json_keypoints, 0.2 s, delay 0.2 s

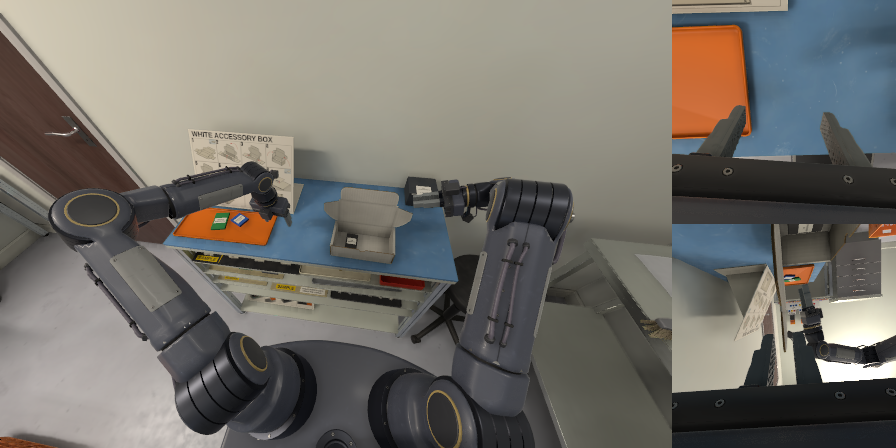R 578 -170 209, 3 95 -32, -100 3 0, 17. L 528 284 100, 17 -1 -98, -11 -99 -1, 74. Base. Head 8 50. Camera 50 11 702, 63 9 -77, 14 -99 0
{"right": {"points": [573.8, -284.2, 246.3, 596.2, -171.0, 208.5, 559.2, -169.8, 208.5]}, "left": {"points": [507.4, 286.0, 218.1, 522.9, 237.7, 99.7, 533.5, 331.0, 100.2]}, "base": [0.0, 0.0, 0.000], "head": [0.139, 0.880]}

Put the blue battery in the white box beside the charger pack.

{"right": {"points": [573.8, -284.0, 246.5, 596.2, -170.8, 208.6, 559.2, -169.6, 208.6]}, "left": {"points": [531.9, 407.3, 206.7, 538.7, 357.3, 88.1, 565.9, 447.2, 88.9]}, "base": [0.1, 0.0, 0.000]}
